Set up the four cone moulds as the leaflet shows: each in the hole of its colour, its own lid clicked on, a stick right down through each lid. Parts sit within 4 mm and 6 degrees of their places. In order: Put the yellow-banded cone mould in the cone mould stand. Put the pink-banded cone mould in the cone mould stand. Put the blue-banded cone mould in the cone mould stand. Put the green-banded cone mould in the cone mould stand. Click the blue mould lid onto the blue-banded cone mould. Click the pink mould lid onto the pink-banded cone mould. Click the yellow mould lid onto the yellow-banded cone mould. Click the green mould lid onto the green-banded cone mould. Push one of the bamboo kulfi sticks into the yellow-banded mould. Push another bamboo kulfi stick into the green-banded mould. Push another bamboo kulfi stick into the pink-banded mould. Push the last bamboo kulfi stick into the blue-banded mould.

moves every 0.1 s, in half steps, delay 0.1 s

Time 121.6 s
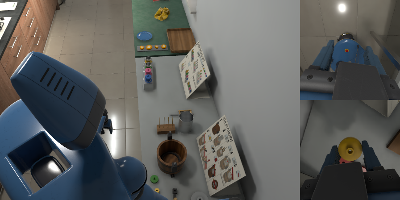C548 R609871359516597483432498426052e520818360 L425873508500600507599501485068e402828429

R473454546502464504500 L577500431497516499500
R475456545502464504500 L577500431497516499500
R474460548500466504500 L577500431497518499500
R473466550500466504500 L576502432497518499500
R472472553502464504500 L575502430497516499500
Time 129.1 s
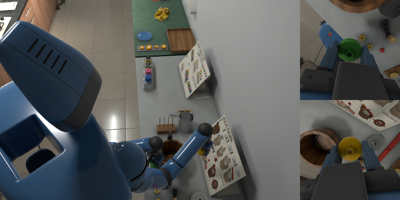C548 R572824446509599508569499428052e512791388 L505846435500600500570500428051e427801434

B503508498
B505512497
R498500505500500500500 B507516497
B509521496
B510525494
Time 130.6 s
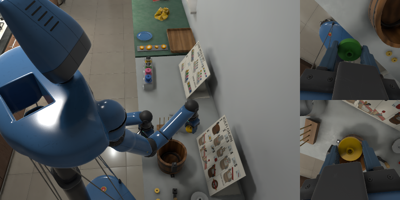C548 R557824488510599508563500422052e493791437 L490846484500600500563500422051e412801489

B526559487
B526562486
B527563485
B528565485
B528566485
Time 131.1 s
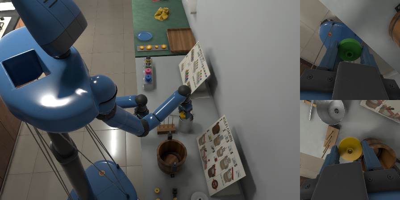C548 R550824517510599507559500419052e483791468 L483846516500600500559500419051e405801525

B528567485
B529567485
B529567485
B529567485
B529567485
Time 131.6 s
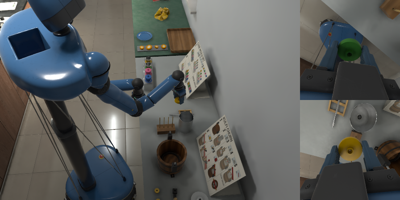C548 R544824548510599506554500416052e474791503 L477846551500600500554500416051e400801565

B529567485
B528566485
B528565485
B527563486
B526562486
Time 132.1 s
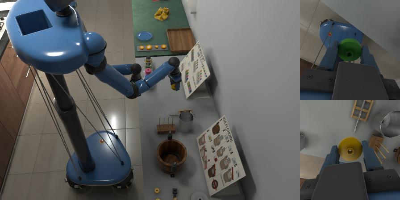C548 R540824578511599506549500413052e468791538 L473846585500600500549500413051e397801603

B525560486
B525558487
B524555488
B523552488
B521549489
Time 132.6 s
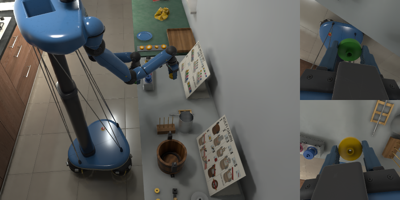C548 R538824605511599505544500410052e464791568 L472846615500600500545500410051e396801637

B520547489
B518544490
B517540491
B515537492
B514533493
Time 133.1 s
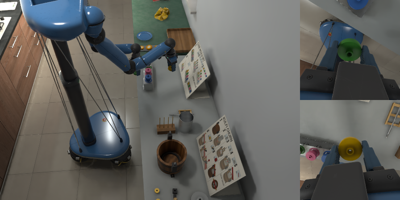C548 R537824624511599505541500409052e462791590 L471846637500600500541500409051e397801662

B512529493
B510524494
B508520495
B507516497
B505513497
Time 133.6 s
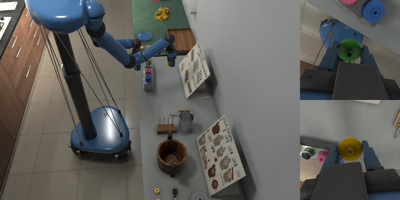C548 R537824635511599504539500408052e461791602 L472846649500600500539500408051e397801675

B503508498
hold
hold
hold
L507500506500496500500
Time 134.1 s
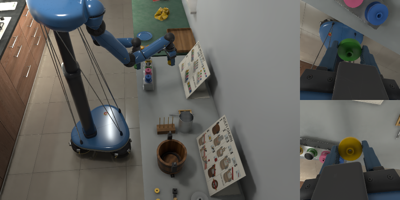C548 R537824636511599505539500408052e461791604 L472846651500600500539500408051e397801678

L514500522500492500500
L527498543500486500500
L539500562500480500500
L548500573500476500500
L552502578502474499500
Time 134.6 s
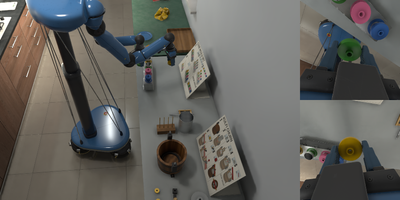C548 R537824637511599504539500408052e461791604 L480846664500600500553500415051e403799680

L554514577502472499500
L550530573502470499500
L541542561501472497500
L531548548499476498500
L518540527500484500500
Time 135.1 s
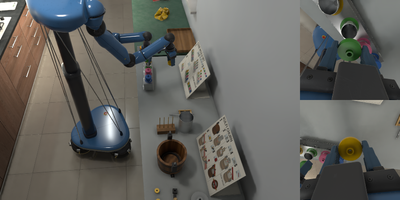C548 R537824636511599505539500408052e461791604 L493855682500600500573500432051e413796684

L506528510502492499500
L501514502
hold
hold
hold
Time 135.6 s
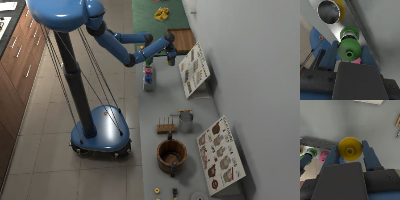C548 R537824636511599505539500408052e461791604 L494859683500600501575501434051e414795685

L498512501
L499526503498498501500
L499530503
L501528502499500498500
L500526500
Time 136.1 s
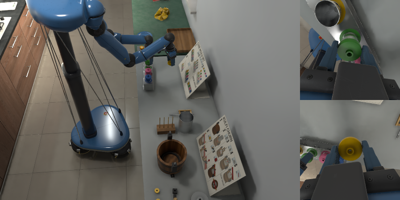C548 R537824636511599505539500408052e461791604 L494865684500600500576500435051e414795685

L497524499
L500522500
L500522500
L496522500
hold
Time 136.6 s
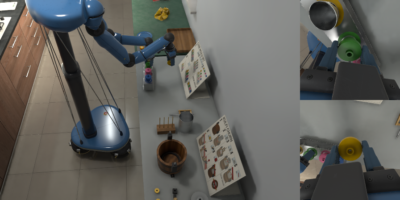C548 R537823636512599505539500408052e461791604 L494868683501600500576500435051e416794685

hold
L498510501
L496498502
L497486499
L497476499
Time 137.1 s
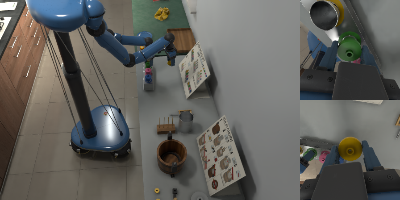C548 R538824636511599505539500408052e461791604 L494867684500600500576500435051e414795685

L497480499
hold
L500498500
hold
hold
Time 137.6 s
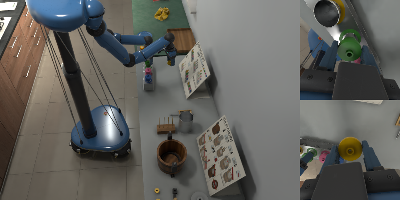C548 R537824636511599505539500408052e461791604 L493865683500600500576500435051e414795685

hold
hold
L500498500
hold
hold
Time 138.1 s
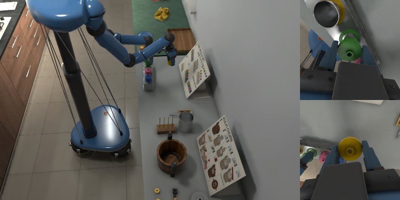C548 R537824636511599505539500408052e461791604 L494865684500600500576500435051e414795685

hold
L500506500
L500512500
L500514500
L500512500500500500512
L498508501
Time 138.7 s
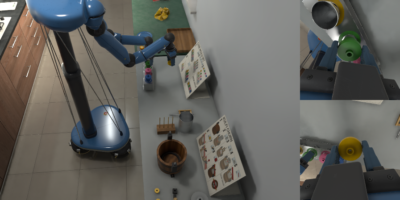C548 R537824636511599505539500408052e461791604 L494868684500600500576500435051e415795685

hold
hold
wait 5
L499498498
hold
hold
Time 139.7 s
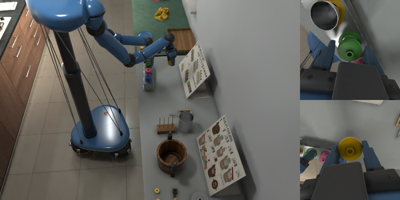C548 R537824636511599505539500408052e461791604 L494868684500600500576500435063e415795685

hold
L500488500
R498500501 L499470503
R491500510500498500500 L499446513501502497500
R482498525502496499500 L497426525502504495500
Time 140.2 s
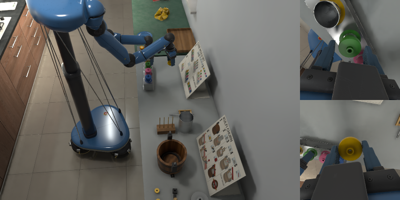C548 R537824637511599505539500408052e460791604 L494861685501600500575499434063e413796685

R469498545501492497500 L494418544504506490500
R456498566501490497500 L493418561507508486500
R447498581503488497500 L494420570506510484500
R441498587503486497500 L494418570506510484500
R441500587503486497500 L494420570509510485500
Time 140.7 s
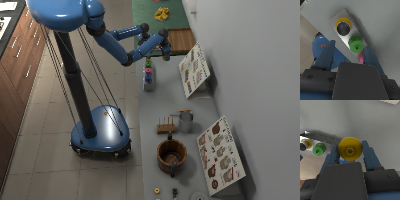C548 R525824656514599507549500413052e454793610 L492839700515599504569493428063e406798689

R441500587504486498500 L495422571509510485500
R440500585504486498500 L493436581508508488500
R442504585503486497500 L490454591510508492500
R444520584503484497500 L488474600509510496500
R447540581503484497500 L487490605509510501500
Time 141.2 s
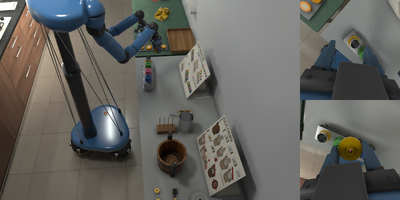C548 R509826680515598512560500420052e448793618 L490823724525596510562492422063e405798695

R455560569505484496500 L485498606505508507500
R460574560506486498500 L482500603501508513500
R464580554504486498500 L483500594498508516500
R467582551503484497500 L484500582495508519500
R470578547505486496500 L488498559495506515500
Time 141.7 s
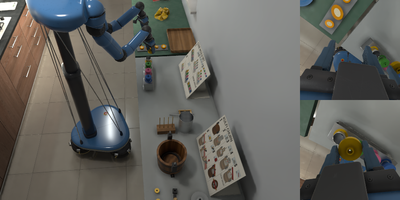C548 R497846697516597516571500430052e443792622 L486823751514599508555499417063e413793708

R473570539505488496500 L491498536498502510500
R483554522 L496500517
R494534507502496499500
R499516498 L499498498
hold
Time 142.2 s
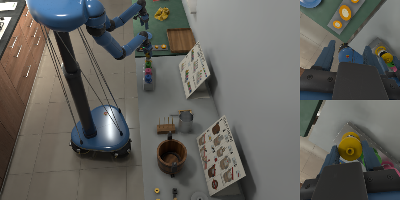C548 R494858703517597519576500435052e442792624 L485823756510599507554500416063e415790711

hold
hold
R499512503
R497526503498500501500
R499528503
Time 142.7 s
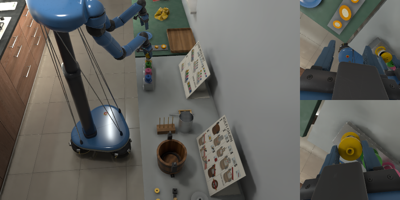C548 R493862703516597519576500434052e442791625 L485823756510599507555500416063e415790711

R500528500
R499528498
R497526499
R498522501
R498524496
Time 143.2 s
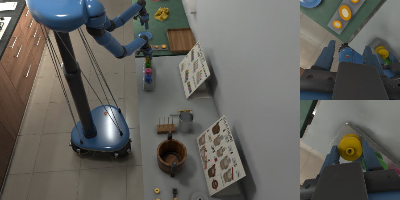C548 R494867704517597519576500434052e443790627 L485823756510599507555500416063e415790711

R498526494
hold
hold
R498512494
R498500494
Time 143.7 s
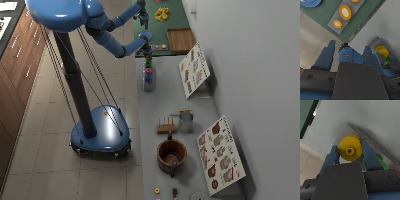C548 R493867704517597520576500435052e443790627 L485823756510599507555500416063e415791711

R498488496
R499478498
R499480498
hold
hold
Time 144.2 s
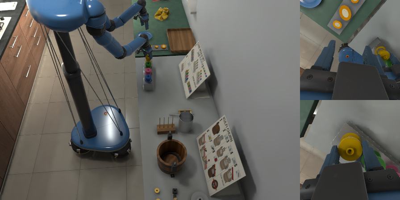C548 R493864703516597519576500435052e442791626 L485823756510599507555500416063e415790711

hold
hold
hold
R501500502
hold
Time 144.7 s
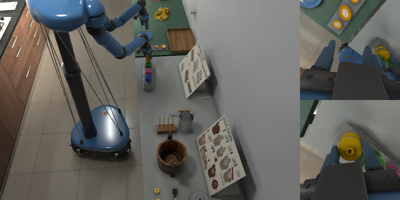C548 R493864703516597519576500434052e443790626 L485823756510599507555500416063e415790711

hold
hold
R500506500
R500512500
R500514500
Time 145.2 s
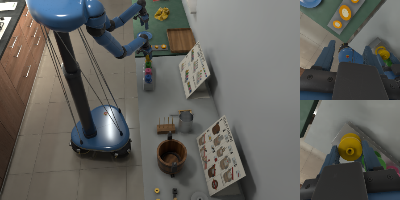C548 R493866703516597519576500434052e443790626 L485823756510599507555500416063e415790711

R500512500500500500511
hold
hold
hold
hold
